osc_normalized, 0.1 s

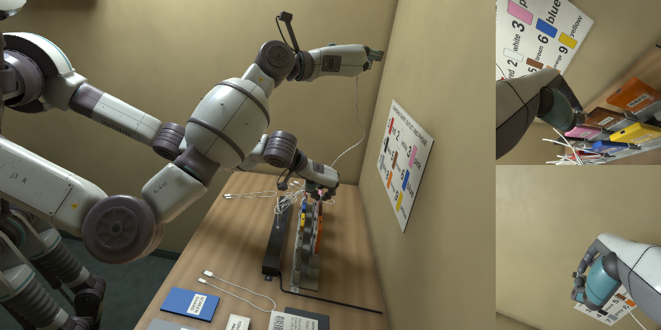R 966 -75 660, 70 72 -1, 72 -70 -1, 2, tips 24 42 133, 27 73 136, 9 56 78. L 937 -35 225, 23 42 -88, -96 23 -14, 0, tips 22 -47 153, 25 -69 154, 9 -55 79. Base. Camera 610 -799 718, 10 89 -44, 99 -10 2

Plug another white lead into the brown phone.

[0.000, 0.000, 0.000, 0.000, 0.000, 0.000, 1.00, 0.000, 0.000, 0.000, 0.000, 0.000, 0.000, 0.000, 0.000, 0.000, 0.005, 0.005, -0.004, 0.000, 0.000, 0.000, 1.00, 0.000, 0.000, 0.000, 0.000, 0.000, 0.000, 0.000, 0.000, 0.000, 0.000, 0.000, 0.000]
